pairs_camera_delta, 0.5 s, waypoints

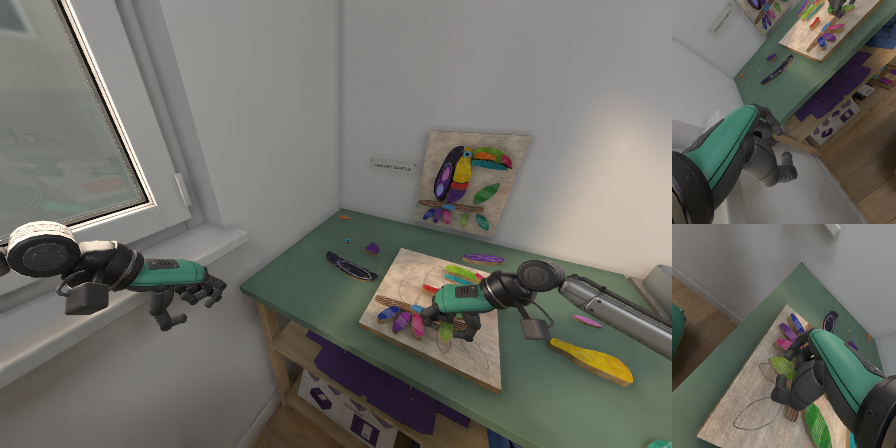R 237 238 490, 1 88 48, -89 -21 39, 13, tips 17 27 106, 17 66 108, 6 44 65, -10 42 58, -22 41 52. L -254 166 411, 0 88 48, -67 36 -65, 17, tips 17 -25 106, 17 -69 108, 6 -43 74, -10 -40 66, -21 -39 60. Base. Camera 1288, -1 -88 -48

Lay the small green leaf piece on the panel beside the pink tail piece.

R: position x=+2 y=+14 z=+5 rotation rx=-0.2 ry=-1.3 rz=-0.6 grip=-4 thumb thumb_x=+0 thumb_y=+2 thumb_z=-1 index index_x=+0 index_y=-4 index_z=-1 middle middle_x=+0 middle_y=+0 middle_z=+0 ring ring_x=+0 ring_y=+0 ring_z=+0 little little_x=+0 little_y=+0 little_z=+0 | L: position x=+0 y=+0 z=+0 grip=-1 thumb thumb_x=+0 thumb_y=+0 thumb_z=+0 index index_x=+0 index_y=-1 index_z=+1 middle middle_x=+0 middle_y=+0 middle_z=+0 little little_x=-1 little_y=+0 little_z=-1 | base forward=+0 left=+0 turn_left=+0.0
